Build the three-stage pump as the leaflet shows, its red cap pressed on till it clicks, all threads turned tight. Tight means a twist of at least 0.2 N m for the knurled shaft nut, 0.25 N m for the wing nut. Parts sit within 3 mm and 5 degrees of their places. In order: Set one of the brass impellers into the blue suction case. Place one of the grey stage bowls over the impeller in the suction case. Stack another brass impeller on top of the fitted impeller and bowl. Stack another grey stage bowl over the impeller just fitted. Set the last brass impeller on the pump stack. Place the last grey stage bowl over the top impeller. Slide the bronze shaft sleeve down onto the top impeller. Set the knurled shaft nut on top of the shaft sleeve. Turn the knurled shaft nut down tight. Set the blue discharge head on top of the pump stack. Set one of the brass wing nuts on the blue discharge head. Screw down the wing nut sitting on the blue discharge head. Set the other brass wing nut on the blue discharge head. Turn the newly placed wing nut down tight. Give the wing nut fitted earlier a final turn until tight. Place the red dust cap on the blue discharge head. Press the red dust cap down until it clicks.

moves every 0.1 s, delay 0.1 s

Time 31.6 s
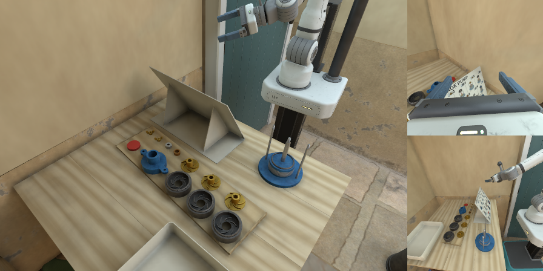C542 R508582482406533509501477597110e617522542

hold
B498500499
B492500496
B484500491
B475500485
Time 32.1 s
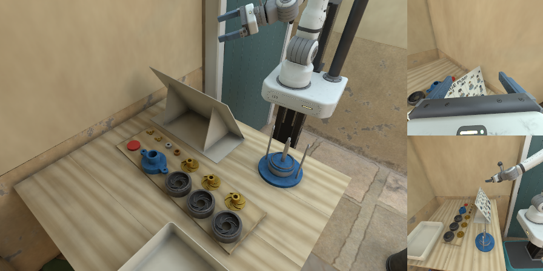C542 R509583483406533509501477597110e617522543

B467501478
B460501473
B454501469
R500500501 B449502465
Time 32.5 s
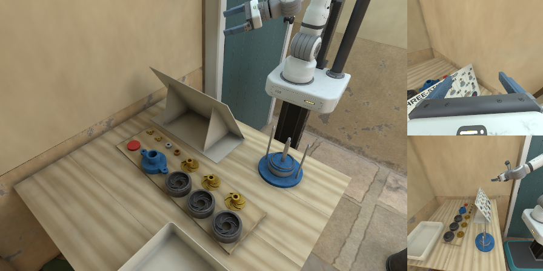C542 R515582498406533512504477597110e624522553

B446502461
B444502460
B444503460
R500500500 B445503460
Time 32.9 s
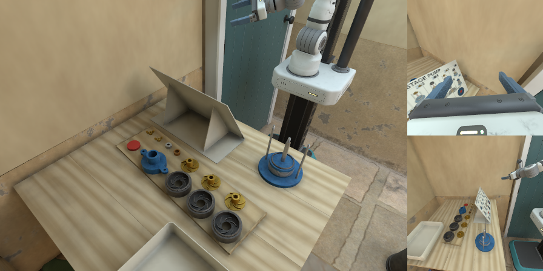C542 R524583523408533519511477597110e637523569

B448504462
B452504466
B457505471
B464504478
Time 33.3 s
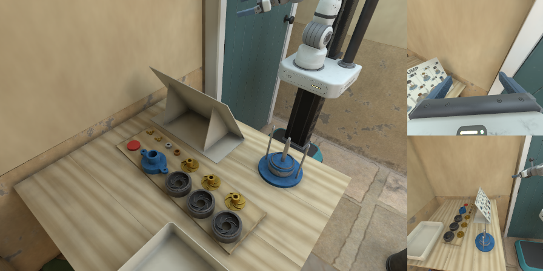C542 R534582549409533527520477595110e651523584

B471505485
R499500498 B480505494
R500500498 B488506501
B497506503
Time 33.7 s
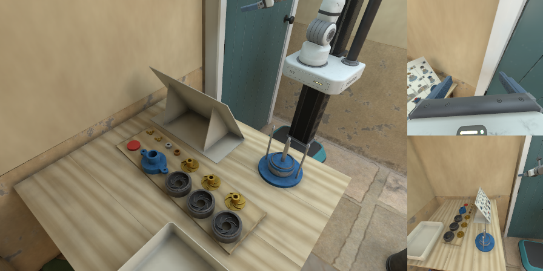C542 R540582562411533531524477594110e660523593

B506506502
B515506498
B524505490
B532504481
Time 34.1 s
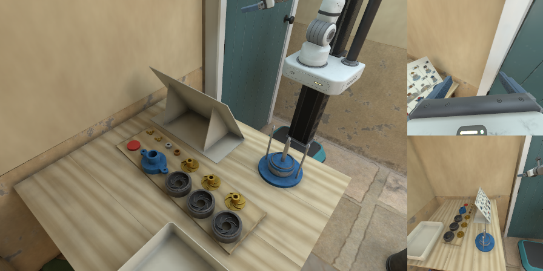C542 R539582557410533530523477595110e659523592

B539503474
B544502467
R499500500 B549501460
B553499457
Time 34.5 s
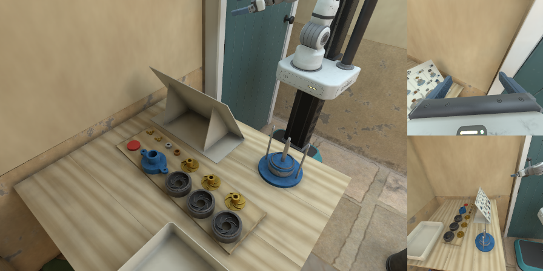C542 R526582548411533531524477594110e648523582

B555498455
B556498455
B556497457
B554496459
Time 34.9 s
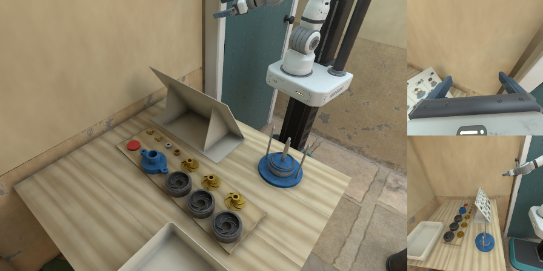C542 R508582540413533536529477593110e632523568

B549496462
R501500501 B544496466
B537495472
B531495478
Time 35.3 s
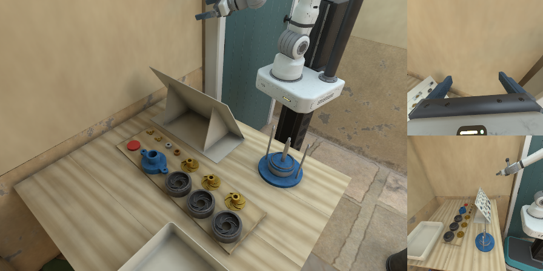C542 R491582537415533542536477591110e616523555

R500500500 B522495486
B514494493
hold
R502499500
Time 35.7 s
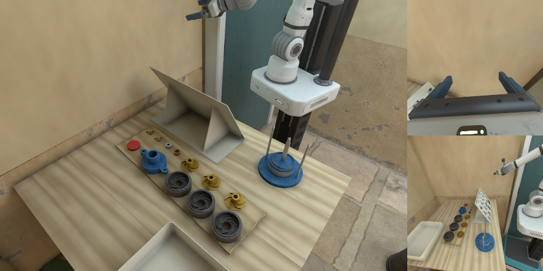C542 R484583536417533545539477589110e608522549

hold
hold
hold
R500500501
